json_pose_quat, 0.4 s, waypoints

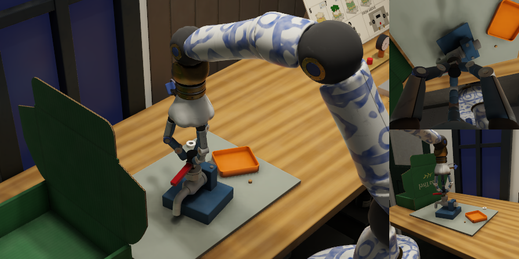R 504 -17 158, -1 0 -100, -85 -53 1, 19, tips 0 -17 146, 15 9 146, -15 8 145. Base. Camera -108 898 957, 46 -69 -56, -84 -55 -1
{"arm": {"position": [0.504, -0.017, 0.158], "rotation": [0.002, 0.874, -0.486, -0.004], "gripper": 0.019, "thumb": [0.000, -0.017, 0.146], "index": [0.015, 0.009, 0.146], "middle": [-0.015, 0.008, 0.145]}, "base": [0.000, 0.000, 0.000]}

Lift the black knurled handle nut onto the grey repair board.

{"arm": {"position": [0.504, -0.017, 0.159], "rotation": [0.001, 0.998, -0.066, -0.004], "gripper": 0.004, "thumb": [0.000, -0.004, 0.139], "index": [-0.003, -0.002, 0.135], "middle": [0.002, 0.000, 0.136]}}
